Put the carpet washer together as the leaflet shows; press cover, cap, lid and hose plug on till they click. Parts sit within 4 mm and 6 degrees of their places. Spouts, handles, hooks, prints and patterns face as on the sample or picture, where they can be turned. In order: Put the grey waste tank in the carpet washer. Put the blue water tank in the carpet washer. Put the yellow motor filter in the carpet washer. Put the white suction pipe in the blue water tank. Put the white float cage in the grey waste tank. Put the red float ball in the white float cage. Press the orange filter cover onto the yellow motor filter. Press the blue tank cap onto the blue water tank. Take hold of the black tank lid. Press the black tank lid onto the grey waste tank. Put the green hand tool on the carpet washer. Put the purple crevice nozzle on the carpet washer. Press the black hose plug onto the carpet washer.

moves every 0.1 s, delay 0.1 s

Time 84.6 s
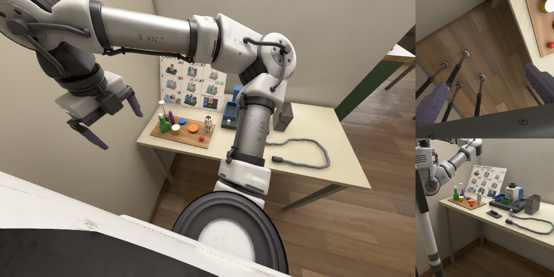C553 R446570311499600504546497589110e532534325

hold
B505500500
B518500500
B534500500
B544500500
B542500500
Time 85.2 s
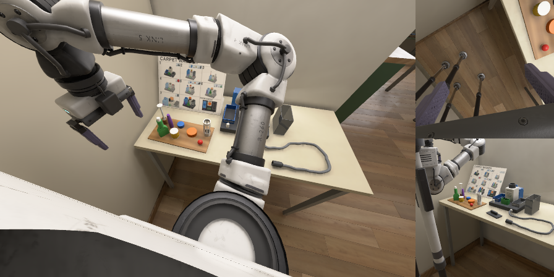C553 R446570311499600504546497589110e532534325

B528500500
hold
hold
hold
hold
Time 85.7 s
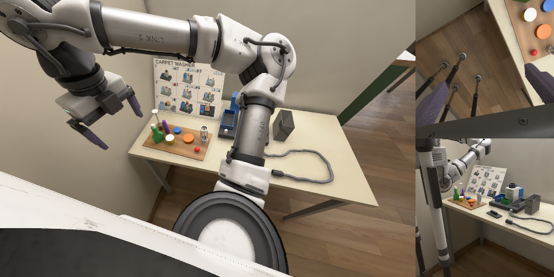C553 R446570311499600504546497589110e532534326

hold
hold
hold
R510502504500502501500
R522505509501503501500
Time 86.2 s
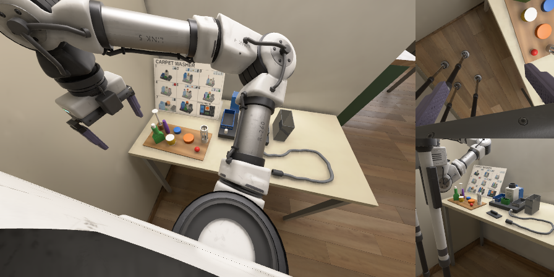C553 R446570311499600504546497589110e532534325

R535508515501505502500
R543510519501507503496
R549512522502509503500
R552513523502510503493e556523473
R552513523503510503500e556512461
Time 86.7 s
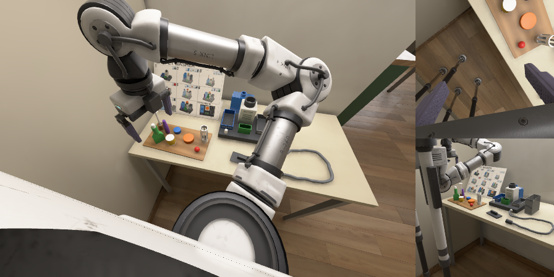C553 R466575319495600507556497583110e552543320

R552512523503511504493e554509454
R551511523503512504500e547516457
R551512523503513504497e542518456
R552513523504513504500e536519455
R553512523505514504497
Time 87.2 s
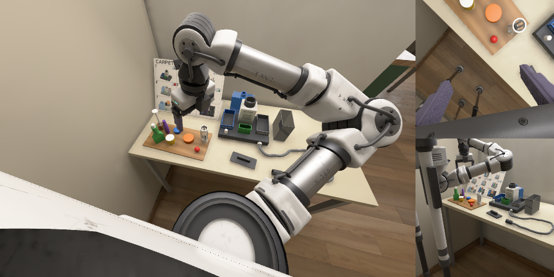C553 R493581331490599514572498569097e578551298

R552511524506515504500
R552512525506516504497
R552512524506516503500
R553511524506516503500
R553511524507517503500
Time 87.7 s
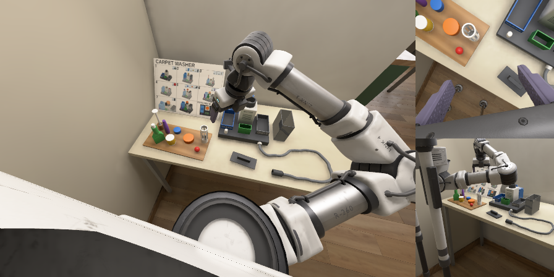C553 R520587343488596526588498547091e592564277

R553512524507517503495
R553512524507516503500
R554511524507516502500
R554511524507516501500
R553511524507515501500
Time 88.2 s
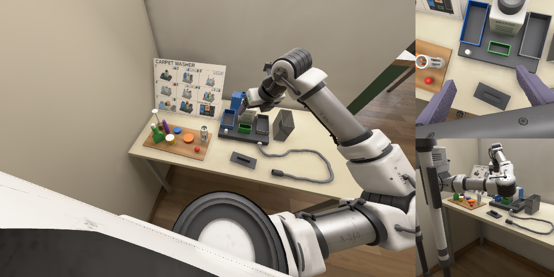C553 R548593355493591540598499519086e596574263

R553511523506514501500e501516489
R554511523506513500497e500515493
R554512524506512500500
R554512524506511499500
R554511523505511499500
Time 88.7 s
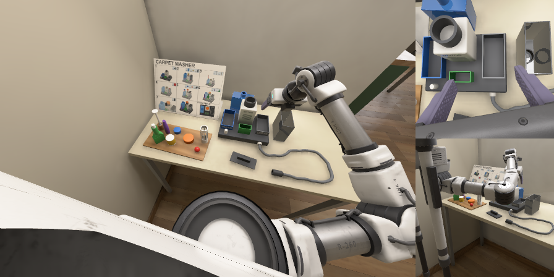C553 R575600367502586550600500496083e597582258

R553511522505510499500
R550514522504509500500
R546516520504508500500
R533518516503506499500
R520517510502504499500
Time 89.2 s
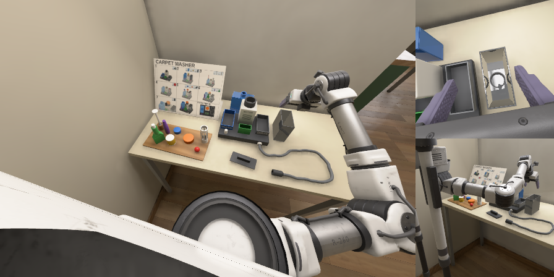C553 R601607378511583555598501480083e596586260

R508511505
hold
hold
hold
hold
R499513502
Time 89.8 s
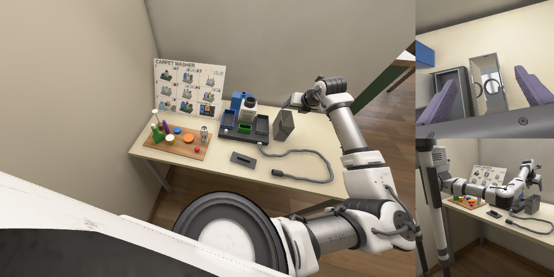C553 R604611380513582556597500478083e595588261

R499527503
R499541502501501500500
R500545501
R500540500500500500500
R500529500
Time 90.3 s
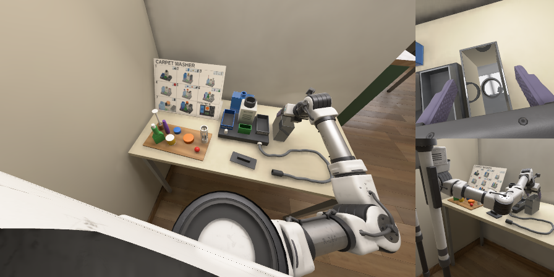C553 R604628380513582556597500477083e594596259

R500515500
R500506500
hold
R500500500500500500470
hold
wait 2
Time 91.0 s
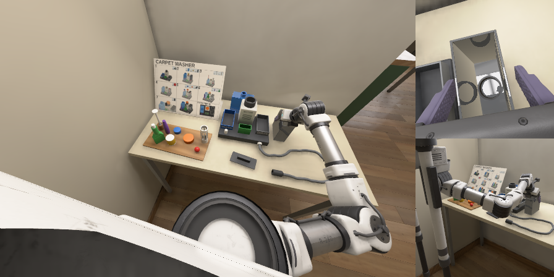C553 R604633380513582556597500477083e593600259

hold
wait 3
R500500500500500500495
hold
hold
R500489500
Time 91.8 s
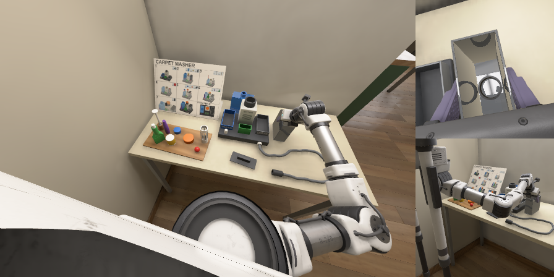C553 R604633380513582556597500477058e593600259

R498476500
R493460501
R484453503
R472455505
R461463507
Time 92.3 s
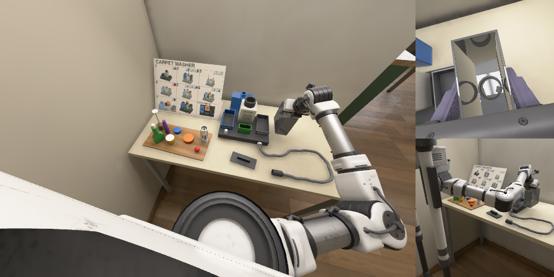C553 R600617381513582556597500477058e595593261

R455475509500499500500e499490516
R455485509
R466497507
R479505504
R491507502
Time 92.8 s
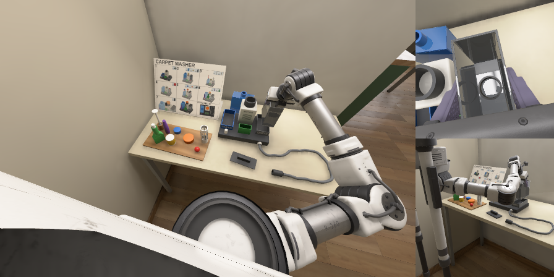C553 R580609385513582556597500478058e594587269

R496504501
hold
hold
hold
R500508499
R500516499500499499500
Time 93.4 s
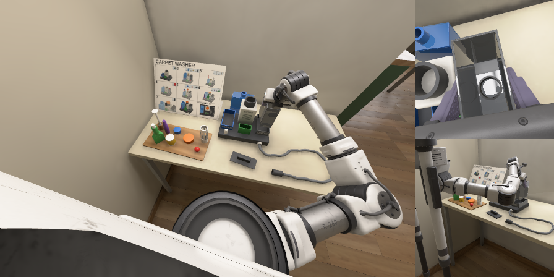C553 R578610385513582556598500478058e594588269

R500516500
R500510500
R500507500
R500508499
R500512500
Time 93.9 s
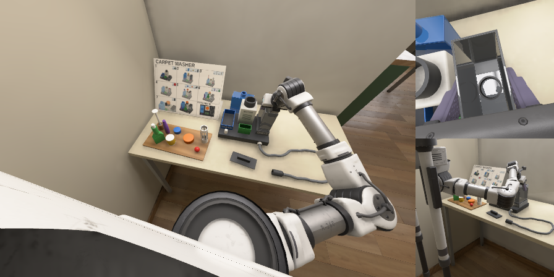C553 R578617385513582556598499479058e593591268

R500515500
R500516500
R500513500
R500507500
hold
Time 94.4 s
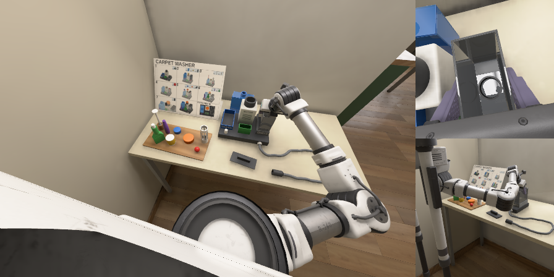C553 R578624385513582556598499479058e593595267

hold
R500501500500500500513
hold
hold
hold
hold
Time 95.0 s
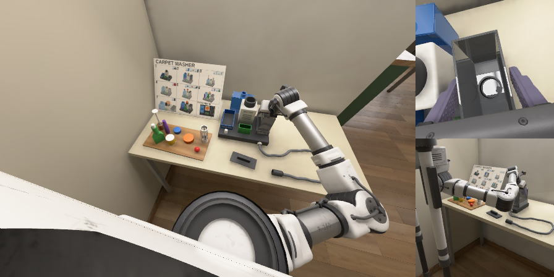C553 R579624385513582556598499479071e593595267

hold
R500488500
R499476500
R498464502500499500500
R495460506499497501496
R489463518497494501500
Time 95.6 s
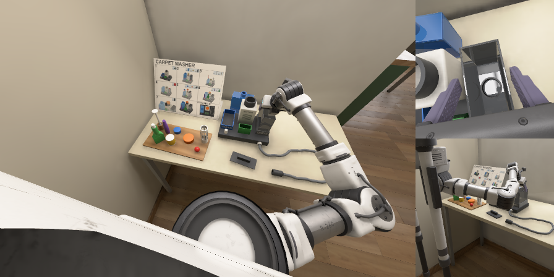C553 R578616385513582556598499479071e594591268

R481471531496492501491
R474482543495489500500
R471489548495486500487
R469496550494485500500
R469500549494485500500
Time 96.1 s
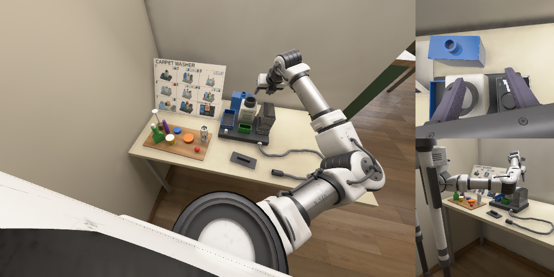C553 R568603402503586551600499496058e588579288

R471509547495487500500
R475516542496489500500
R484522529497493500500
R491522515499495499500
R498515505500498499500
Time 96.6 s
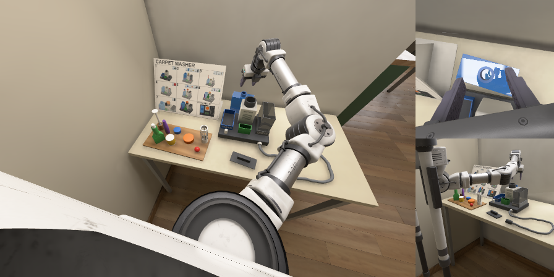C553 R555608423492590542599501517058e571575312

hold
R501501500
hold
hold
hold
R501513501
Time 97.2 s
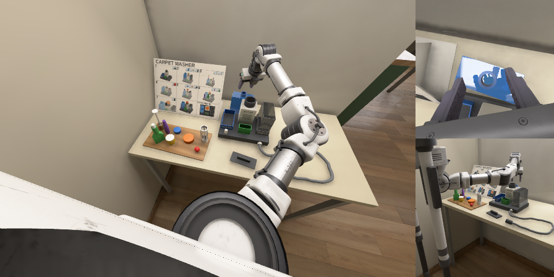C553 R554611425492590542598500519058e570577313

R501525501
R501530501
R500524501
R500513500500499500500
R500505500
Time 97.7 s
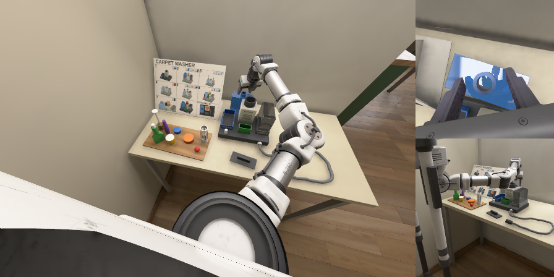C553 R554622425492591542598500519058e570582312

R500500500
R499500500500500500468
hold
R500500500
hold
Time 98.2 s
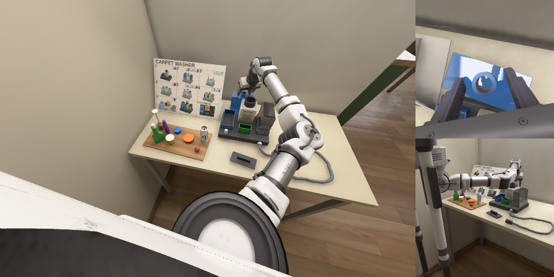C553 R554623425492591542598500520057e570582312

hold
hold
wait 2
R500489500500501500500
R500476500
R499461499500501500500
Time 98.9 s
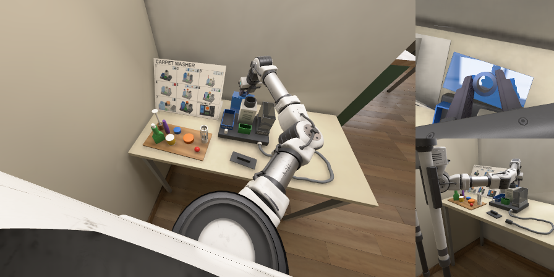C553 R554620425492591542598500519031e570580312

R499452498500502500500
R498445498500503500500e495474505
R498443497500505500500
R496444495500510500500
R495444493500515500500
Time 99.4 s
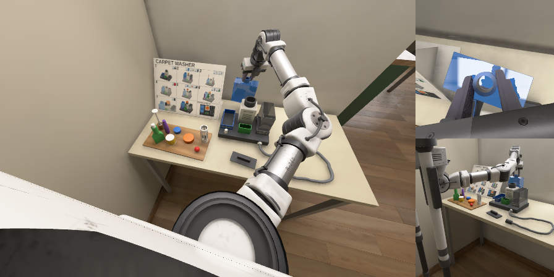C553 R554594424495591542599500513031e568566314

R494449491500518500500
R493454489500519500500
R492462488500519500500
R490467486500518500500
R489474485500517500500
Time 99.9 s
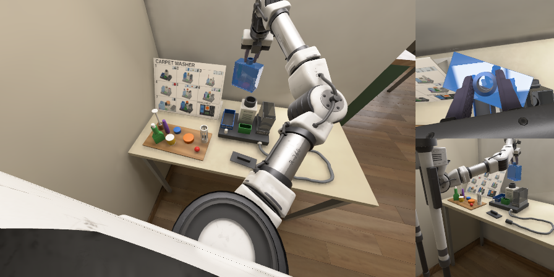C553 R550571419508591541598500480031e565551314

R489479483500517500500
R488485483500516500500
R487489482500515500500
R485495480500515500500
R484499478500516501500e502498498
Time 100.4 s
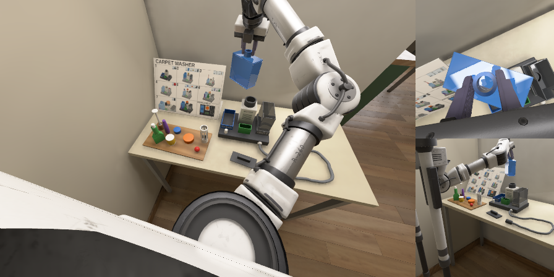C553 R545562411519590538590500456031e564546312

R485505479499516501500
R487510481499515500500
R489515484500515500500
R490519485500515500500e501499499
R491526486499517500500e501497497
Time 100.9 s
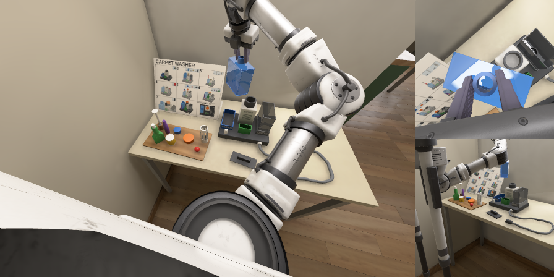C553 R537567400529590531572500431031e565546311

R491533487499518500500e500501500
R493539489500519501500e500509504
R494545491500519501500e499506504
R497548493500518500500e498507505
R498547495499517500500
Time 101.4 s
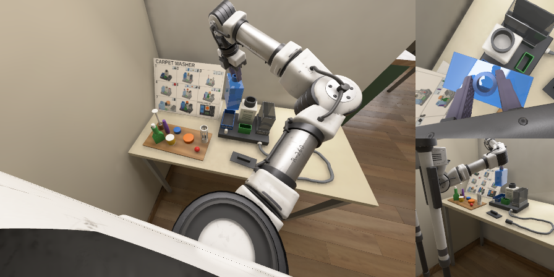C553 R534584395537591521549500413031e565548312

R499539497500513501500
R499527499500509500500e498506504
R499514499500505500500e497495501
R499505499e497490499
hold
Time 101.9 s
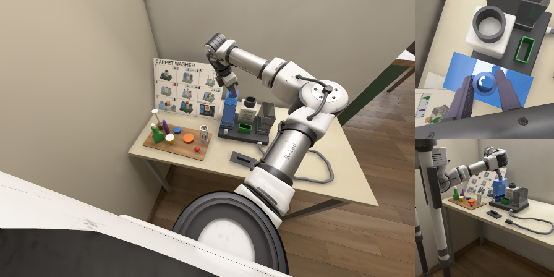C553 R533601393541590513530500405031e564551314

R501499500
hold
hold
R501504500500500499500
R501508500
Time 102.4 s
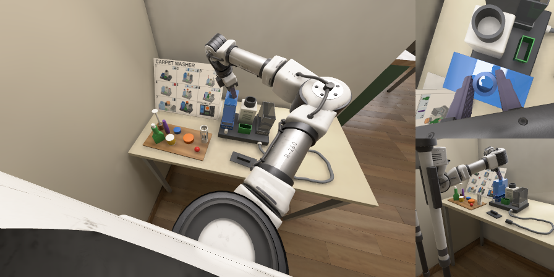C553 R533601393541591513530500405031e564550314

R501510500500500499500
R500507500
R500507500
R500507500
R500507500
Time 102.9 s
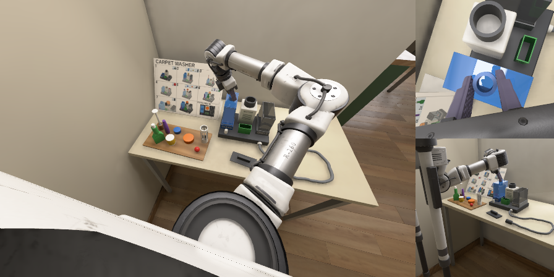C553 R533606393542590513530500405031e564552314

R500505499
hold
hold
R500500500
hold
R500501500
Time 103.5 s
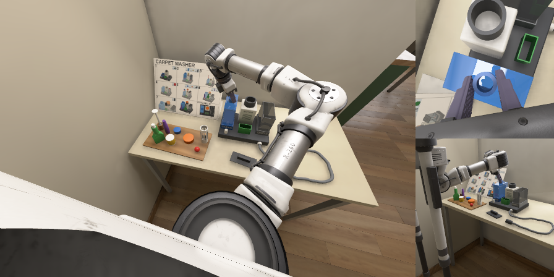C553 R534608393542590513530500405031e564553314

R500505500
R500511500
R499513500
R499511500
R500505500
